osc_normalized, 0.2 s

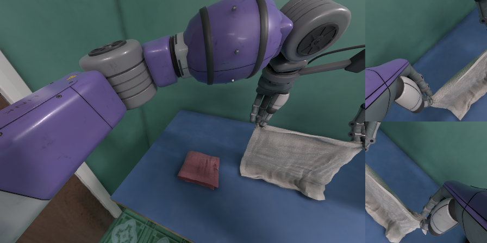R 506 -339 996, -17 -2 -98, 98 8 -18, 0, tips 14 41 123, 21 56 125, 4 55 125, -12 52 122. L 533 -130 997, -16 5 -99, -94 29 17, 0, tips 16 -43 123, 21 -56 126, 4 -53 124, -12 -50 122. Base. Head 14 36. Camera 204 22 1200, 79 20 -58, 25 -97 0

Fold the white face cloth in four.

[0.083, -0.013, -0.074, 0.005, -0.018, 0.001, 1.00, 0.000, 0.000, 0.000, 0.000, 0.000, 0.000, 0.000, 0.000, 0.000, 0.000, 0.000, 0.000, 0.084, -0.012, -0.078, -0.004, -0.022, 0.001, 1.00, 0.000, 0.000, 0.000, 0.000, 0.000, 0.000, 0.000, 0.000, 0.000, 0.000, 0.000, 0.000, 0.000, 0.000, 0.000, 0.000, 0.000]
